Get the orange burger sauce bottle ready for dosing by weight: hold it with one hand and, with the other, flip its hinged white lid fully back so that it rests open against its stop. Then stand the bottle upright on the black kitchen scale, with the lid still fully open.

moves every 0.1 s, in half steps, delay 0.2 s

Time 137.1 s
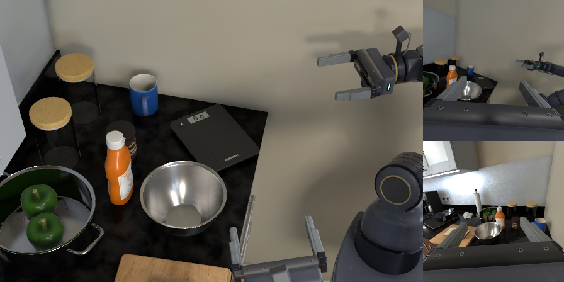C546 R569701492402507481481503598110e673688441 L531691388491507599598485510110e613670337

hold
R487502509499502498500 L497502503
R470506521497504495500 L492504508498502501500
R447510536496506491500 L486506515496504501500
R425516549495510486500 L480508520496504501500
R412520552496512484500 L477510525496504501500
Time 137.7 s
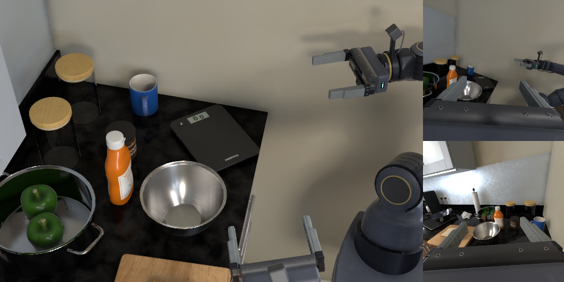C546 R565702495402509483483504599110e672686444 L530692389491508599599486510110e612670336

R407524548496512484500 L475514526495506503500
R403526541496512484500 L472516530495508503500
R399528532498512485500 L469516533495508503500
R399530521499510487500 L467516533497508503500
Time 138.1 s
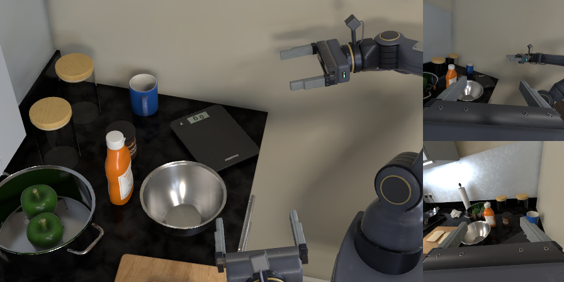C546 R546706505403520490492509599110e660675458 L525695395496511599599488506110e605669336

R398534513499510487500 L467514533499508504500
R400536503499510487500 L469514533499508504500
R401536493501510488500 L471514534499508504500
R403538483503510488500 L471514534501506504500
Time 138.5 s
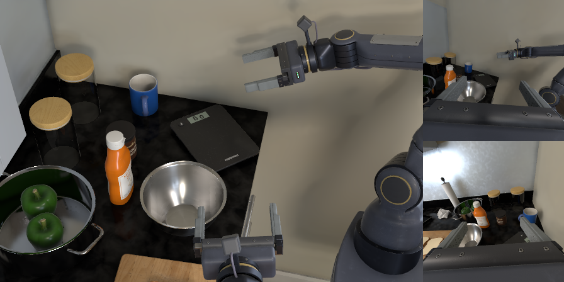C546 R523714509405531497500511599110e645669474 L518698402502513599600490500110e593669335

R404540473503508490500 L470514536503506505500
R408542464503508490500 L470514536503508505500
R414544457503508490500 L470514536505508505500
R420544450504508491500 L471512534505506503500
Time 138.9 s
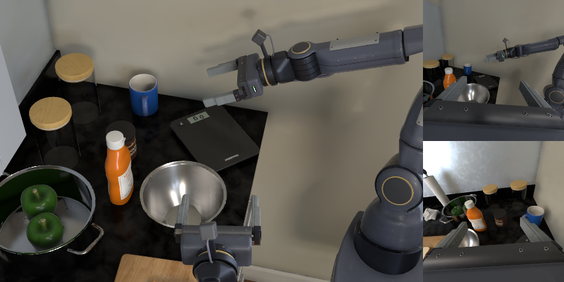C546 R502723505408539503507509599110e629669488 L511701410507513599600493494110e582670337

R424546441504508491500 L471510532507504504500
R432548437504508493500 L474508528507504504500
R439550433504506493500e403522506 L477508525507504504500
R446548430506506493500 L481506524505502503500
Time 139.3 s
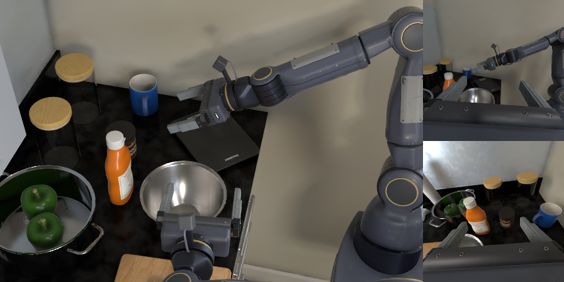C546 R484733494411545510514506599110e609672497 L504704417511509599599497489110e570673339

R452548430506506493500 L485506519505502503500
R467538446503506495500 L488504513
R478528459 L491502510504502501500
R488514476502502499500 L498500506
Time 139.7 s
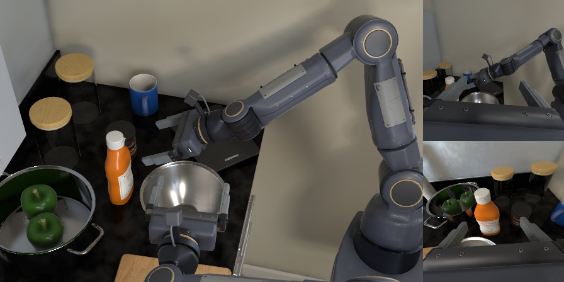C546 R473744480415549516518501598110e589677496 L499706422513505599599500487110e562675341

L501500502
R502500499500500500500
R504498501 L502498501
hold
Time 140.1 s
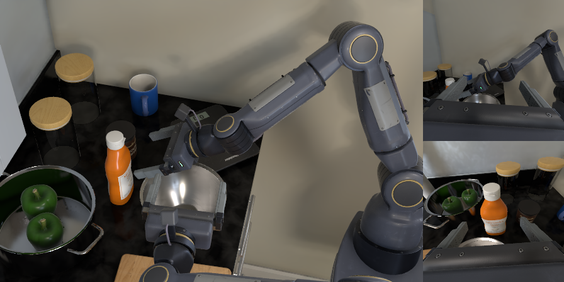C546 R470747475415550518520499598110e582680494 L498706423514504599599500486110e560676342

hold
hold
R504498501 L504498499
hold
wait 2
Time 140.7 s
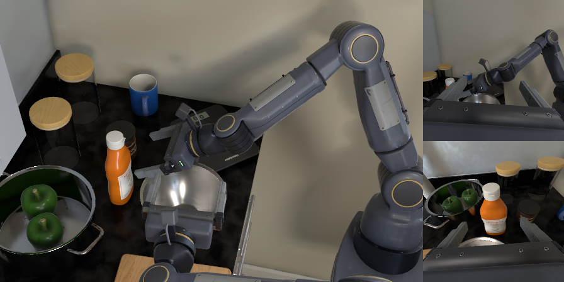C546 R470747475415550517520500598110e582680494 L498706423514504599599500486110e560676342

R484512504
R467528508499498502500
R454538511
R449540512
R452536510
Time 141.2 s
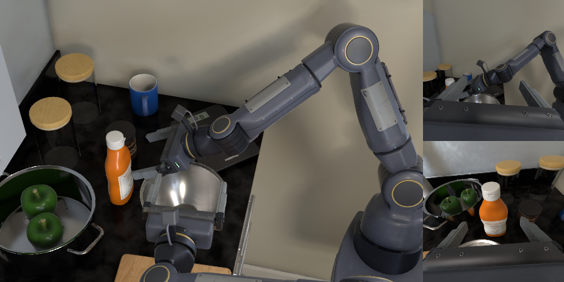C546 R466750476415550517519500598110e578682495 L498706423514504599599500486110e560676342

R456532509500500500489
R461526508
R469520507
R483510504
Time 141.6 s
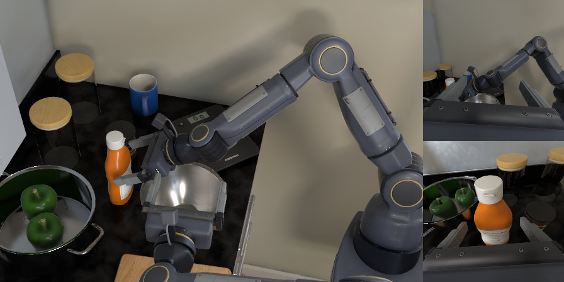C546 R455758479415550517519500598110e568689495 L498706423514504599599500486110e560676342

hold
hold
R502498499500500500475
hold
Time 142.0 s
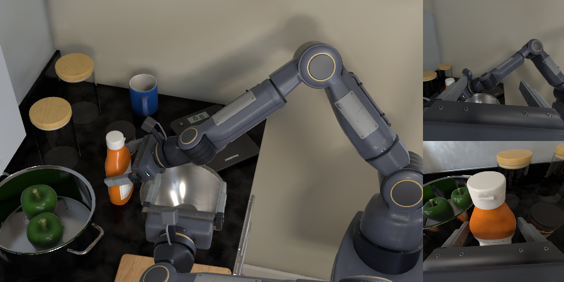C546 R451761480415550516519500598099e564693495 L498706423514504599599500486110e560676342

hold
hold
hold
hold
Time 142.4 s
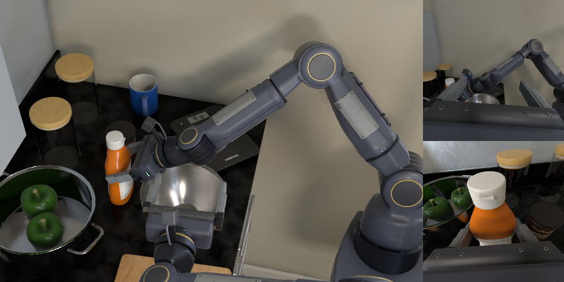C546 R451761479415550516519500598080e564693495 L498706423514504599599500486110e560676342

R502476501 L503500511
R502450501 L504500524
R502416501 L506502534
R508400500 L504502540
R521394497 L504504549
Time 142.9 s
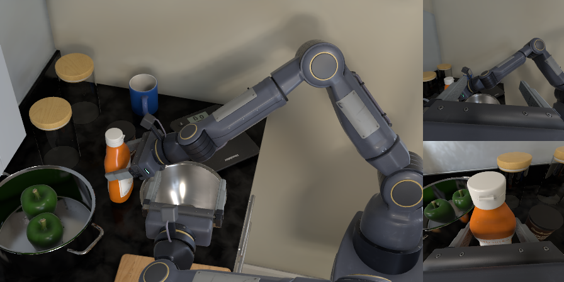C546 R450757479415551516519500598080e566691494 L498707426514504599599500486110e559676342

R540404498 L504504557
R567432495499498502500 L502504563
R592458495499496502500 L502504563
R605482494 L502506563
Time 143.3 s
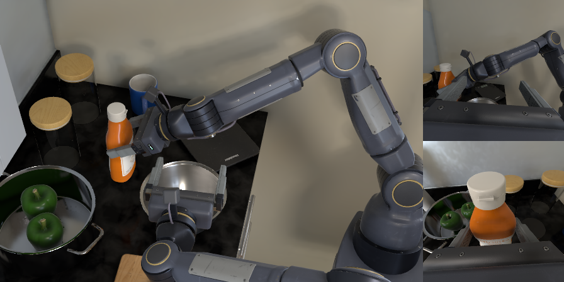C546 R455737479415551516519500598080e576683493 L498708436514504599599500486110e556677346

R609490493501496502500 L502506563
R607496495 L502504556
R609498495500498500500 L502504554
R601496491500496500500 L503502546
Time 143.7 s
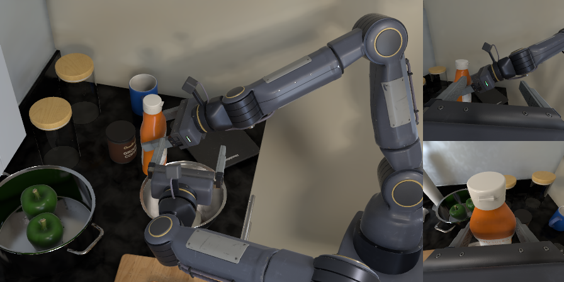C546 R476732478414550514516500599080e595674494 L498709450514504599599500486110e551679351

R593496493 L503504536
R572498494500498500500 L502502525
R549498496 L502500517
R523498498 L502500509
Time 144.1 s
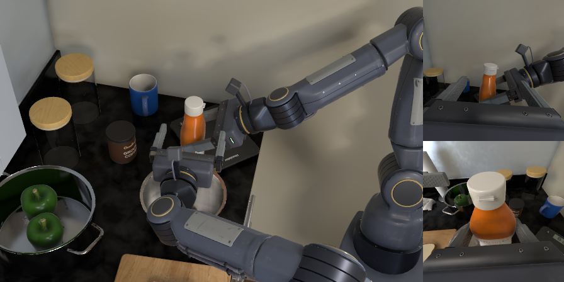C546 R497731477414549512514500599080e616670492 L498710461514504599599500486110e548681356

R509498498
hold
hold
hold
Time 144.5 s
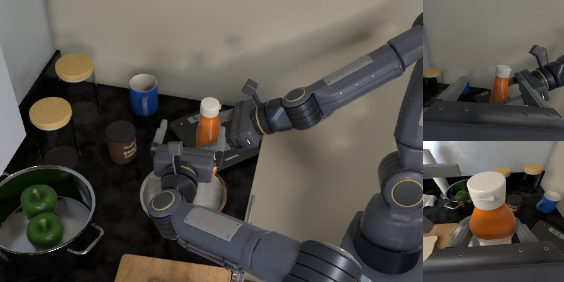C546 R504732477414550512514500599080e622669491 L498710463514504599599500486110e547681358

hold
hold
R503494497 L503498497
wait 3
L503502519
L505504538501500502500
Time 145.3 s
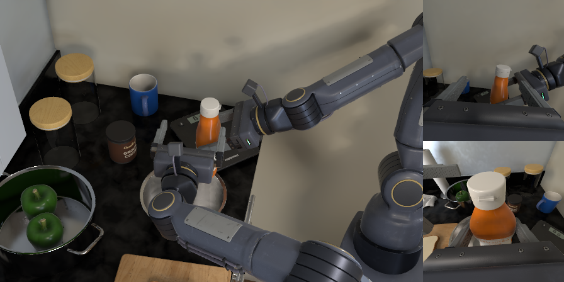C546 R504731476414550512514500599080e622669491 L498710463514504599599500486110e547681358

L506506549
L503506550
L502504542499500502500
L500500531
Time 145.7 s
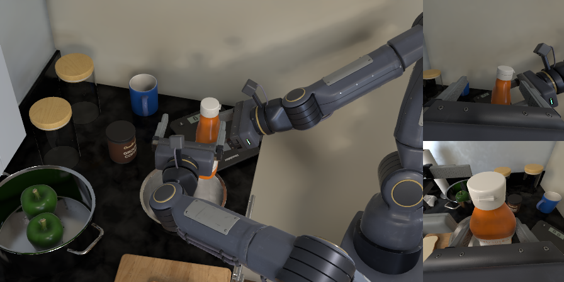C546 R504731476414550512514500599080e622669491 L499711470514503599599501486110e545683361

L500496523
L499494520
L499486512
L501480502
